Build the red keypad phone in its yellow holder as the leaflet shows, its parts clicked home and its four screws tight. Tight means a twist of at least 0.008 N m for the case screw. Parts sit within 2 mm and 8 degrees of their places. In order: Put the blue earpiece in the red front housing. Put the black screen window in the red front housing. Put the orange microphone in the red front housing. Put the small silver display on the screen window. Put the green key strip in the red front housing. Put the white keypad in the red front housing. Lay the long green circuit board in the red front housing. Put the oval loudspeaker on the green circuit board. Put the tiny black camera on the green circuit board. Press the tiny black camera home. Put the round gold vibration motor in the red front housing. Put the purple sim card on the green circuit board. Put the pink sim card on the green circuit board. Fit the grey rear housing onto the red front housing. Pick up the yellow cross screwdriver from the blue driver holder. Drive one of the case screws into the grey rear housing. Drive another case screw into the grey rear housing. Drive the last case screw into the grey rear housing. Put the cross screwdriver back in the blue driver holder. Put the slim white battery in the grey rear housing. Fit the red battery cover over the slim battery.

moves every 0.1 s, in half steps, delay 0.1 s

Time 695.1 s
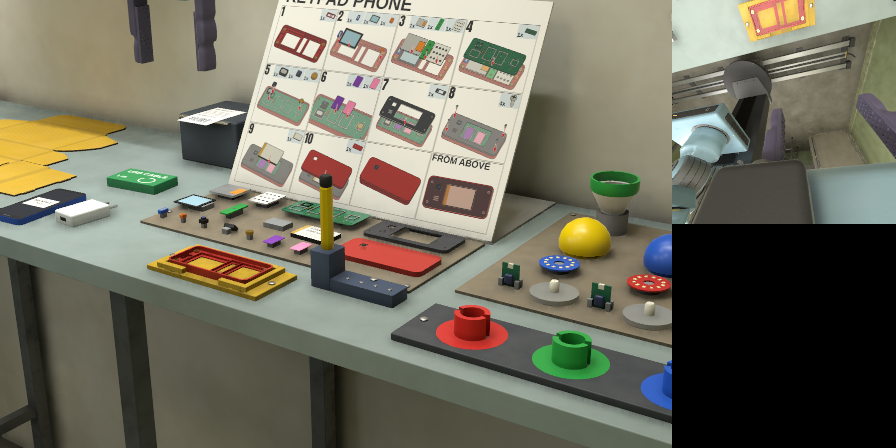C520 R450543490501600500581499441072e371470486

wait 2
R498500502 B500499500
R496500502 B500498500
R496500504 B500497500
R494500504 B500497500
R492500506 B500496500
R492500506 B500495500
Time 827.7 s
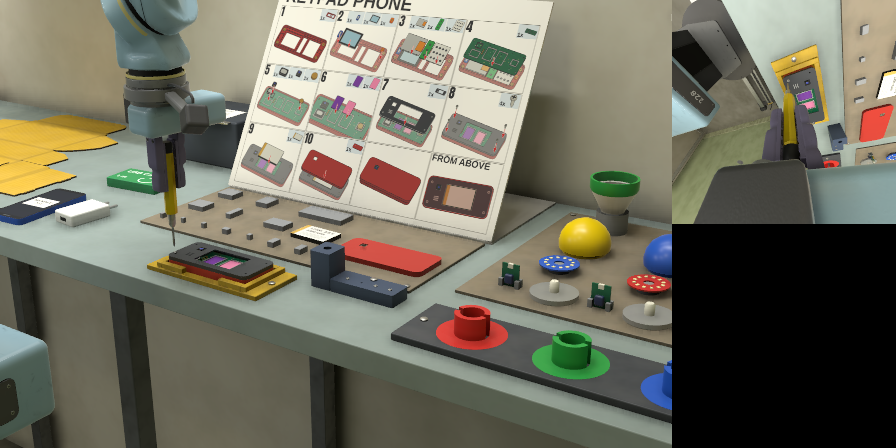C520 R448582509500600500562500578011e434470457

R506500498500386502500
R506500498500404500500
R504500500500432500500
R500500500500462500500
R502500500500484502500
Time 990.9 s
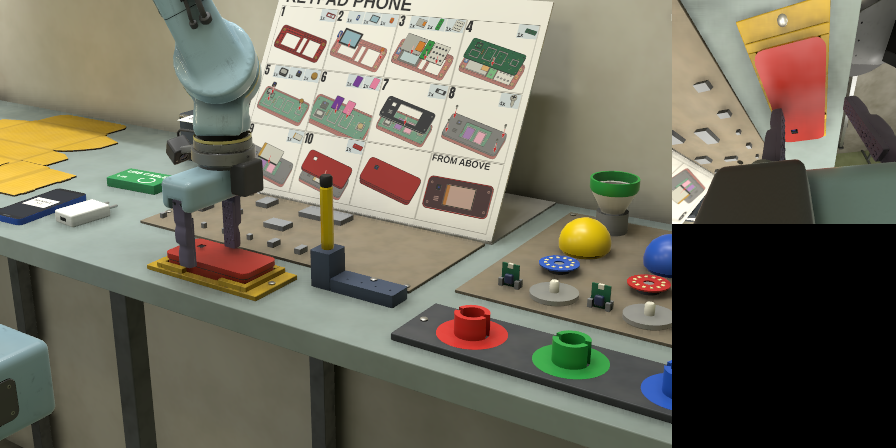C520 R465600509501600500441501419056e423479500

hold
hold
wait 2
R500506500
R500510500
hold
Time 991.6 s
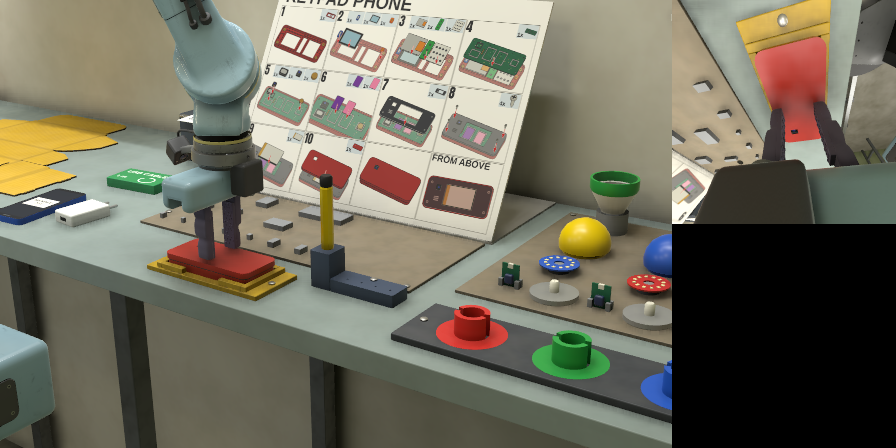C520 R465600509501600500441501419030e424479501

hold
R500510500
R500516500
R500522500
R500524500
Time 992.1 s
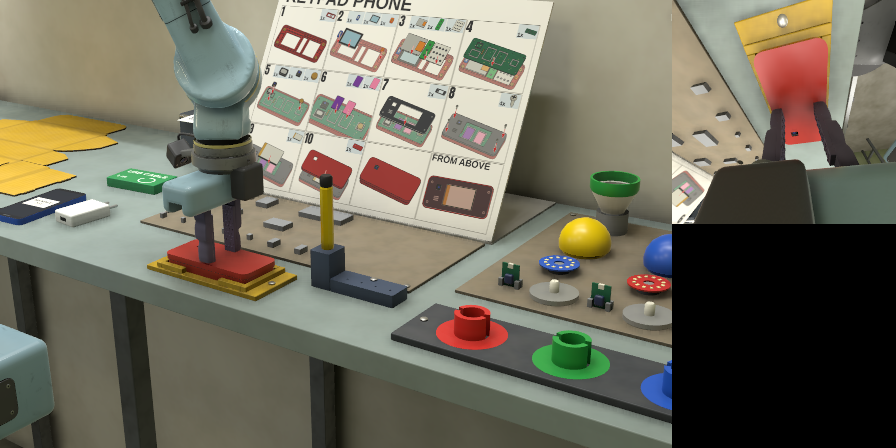C520 R465601509501600500441501419030e424479501

R500524498
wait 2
R500516498500500500510
R500506498
R500488498
R500464498
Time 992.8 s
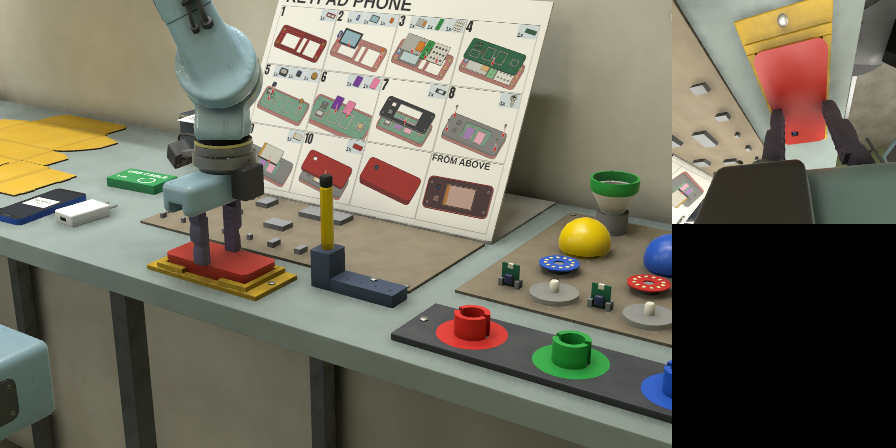C520 R465601509500600500441500419040e424479501

R500436500
R500424502
R500430500
R500446500
R500462500
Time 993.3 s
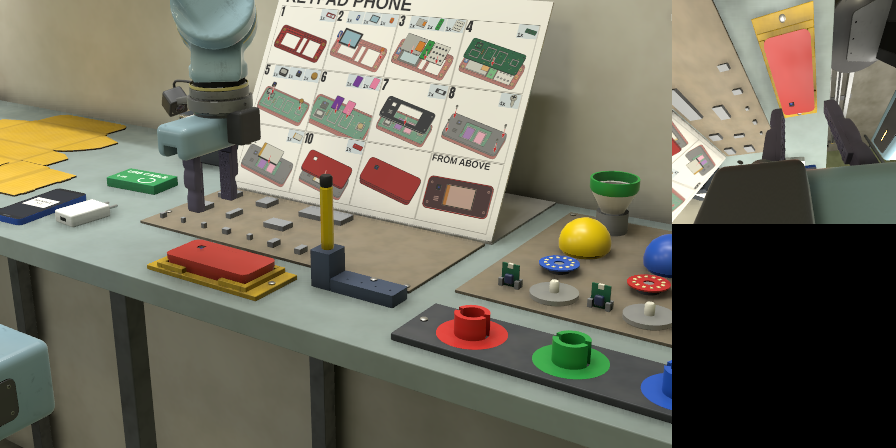C520 R464584509501600500441500419040e414472494

R500472500
R500486500
hold
hold
hold
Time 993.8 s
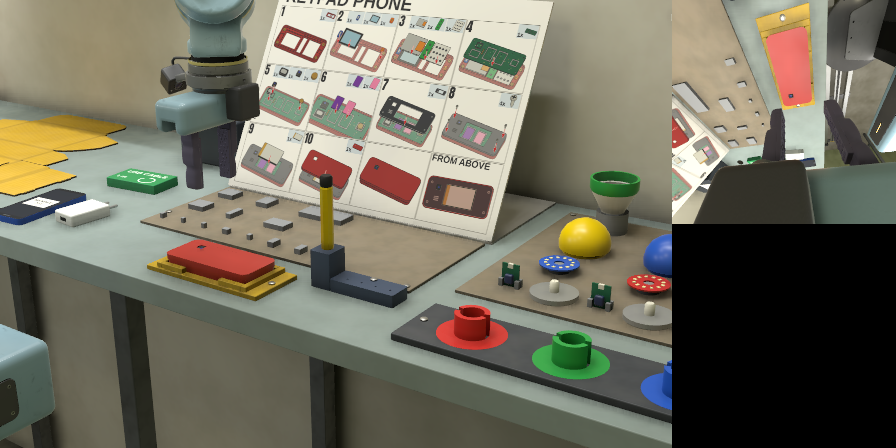C520 R465579509501600500441500419040e410469491

hold
hold
hold
hold
hold
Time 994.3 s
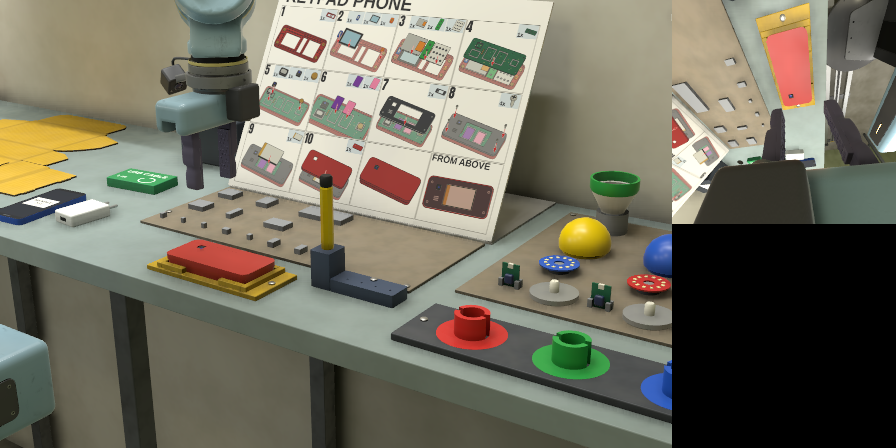C520 R465579509501600500441500419040e410469491

done
